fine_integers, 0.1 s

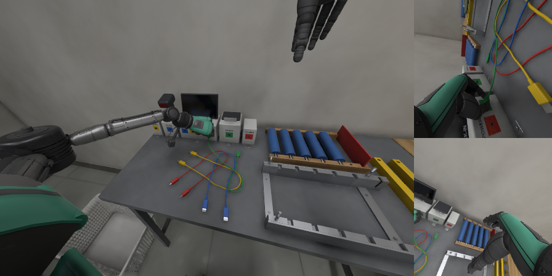R 552 20 1210, 0 0 -100, 100 0 0, 96, tips 15 -12 123, 21 106 124, 4 106 125, -13 107 122, -28 104 102. L 619 291 861, 63 8 -77, -13 99 -1, 2, tips 17 -35 124, 16 -60 126, 7 -45 62, -10 -43 56, -22 -42 51. Base. Head 26 30. Camera 155 39 1263, 68 39 -63, 44 -90 -8
55166,1974,121005,-22212,-22216,-17,9600,1492,-1203,12306,2112,10563,12424,393,10632,12533,-1256,10667,12163,-2816,10435,10224,61895,29059,86054,-1597,24461,486,219,1684,-3536,12386,1600,-6033,12608,657,-4477,6246,-980,-4303,5628,-2191,-4153,5104,0,0,0,4605,5241

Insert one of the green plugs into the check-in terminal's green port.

55380,2079,120894,-22207,-22211,11,9600,1492,-1200,12307,2113,10562,12425,393,10631,12533,-1256,10666,12164,-2816,10434,10224,62711,29477,85919,-1665,24411,529,0,1887,-6809,10790,2244,-2517,10797,654,-4477,6233,-989,-4319,5613,-2121,-4081,5142,16,11,2,4605,5242
